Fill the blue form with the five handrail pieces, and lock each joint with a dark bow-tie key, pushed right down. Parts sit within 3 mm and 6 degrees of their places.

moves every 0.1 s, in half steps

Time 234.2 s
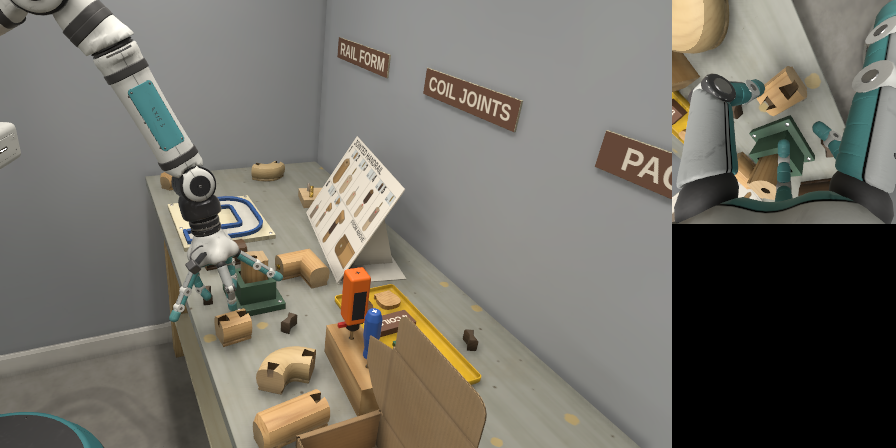C527 R451668470524597490454520586080t500451647i612464630m528539646r472539646l388464630e382521470

R497496497
R497496497
hold
hold
R499502498t500501500
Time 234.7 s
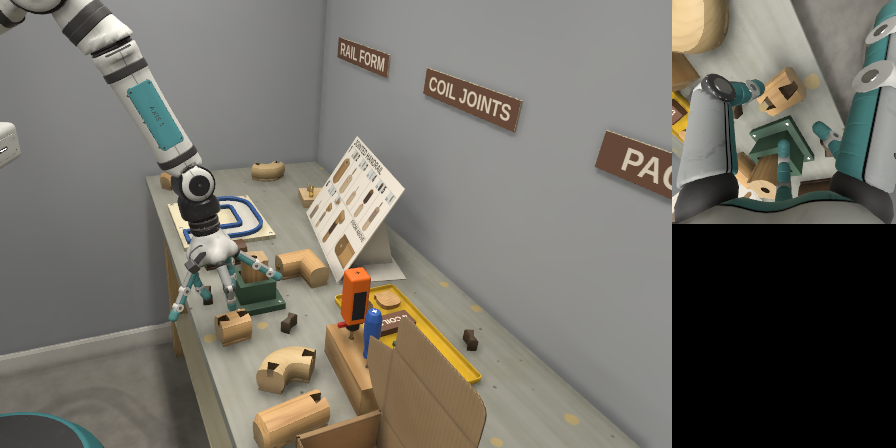C527 R451668470524597490454520586080t500451647i612464630m528539646r472539646l388464630e382521470

R504516493500498500500t500502499m499499500r501499500
R509532490498496500500t500506499i499500501m497496500r503496500l501500501
R513548489t500501500i500500499m500499500r501500500l500500499
R513556489500498500500r500500501
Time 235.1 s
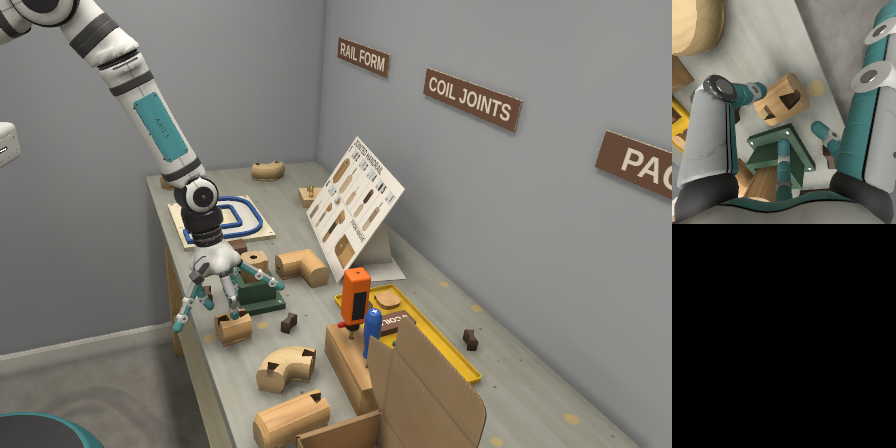C527 R453675469524597490452521585074t500455646i612464630m527537646r473537646l388464630e386527469

R511548490m501501500r499501500
R508534494i504499496l496499496
R503516497i504499496l496499496
hold
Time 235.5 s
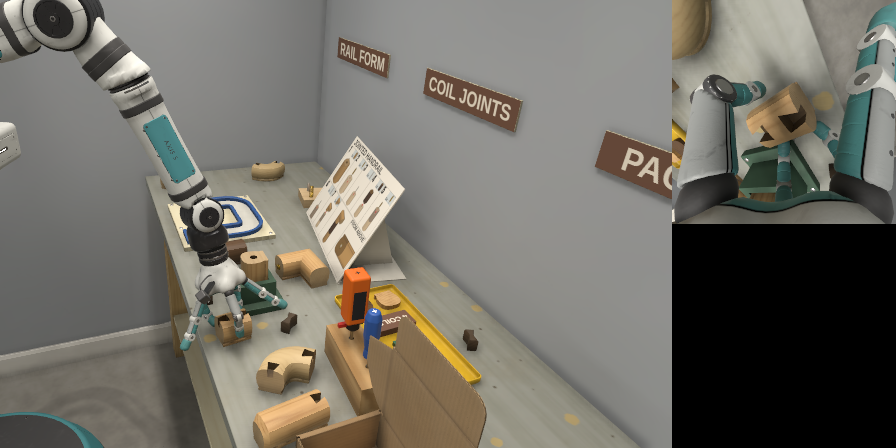C527 R455683468523597490451521585077t500454647i610464632m528537646r472538647l390464632e389534469

Ri504499496
hold
Rt500502500i503499497m499499500r501499500l497499497
Rt500505500m497497500r503496500
hold
Rt500505500m497496500r503496500
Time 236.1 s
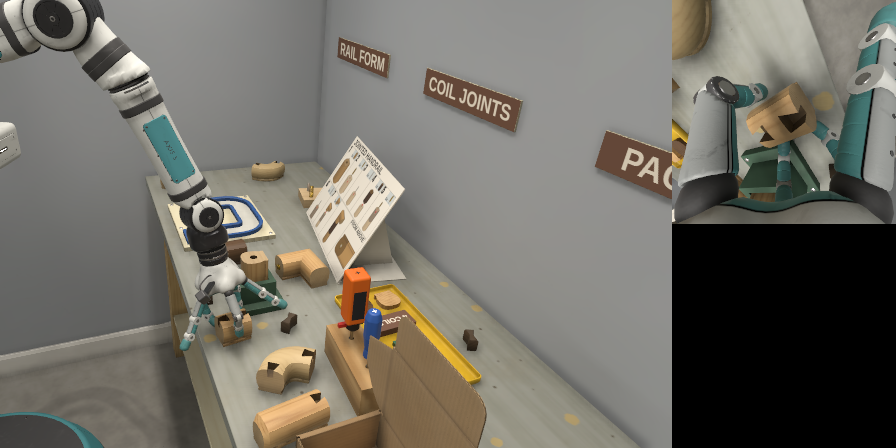C527 R455683468524597490452521585070t500457647i610464632m526535646r474535646l390465632e389534469

Rt500505500m497496500r503496500
Rt500505500
Rt500505500m498496500r503496500
Rt500501500m498496500r500501500
Rm501500500r500499500
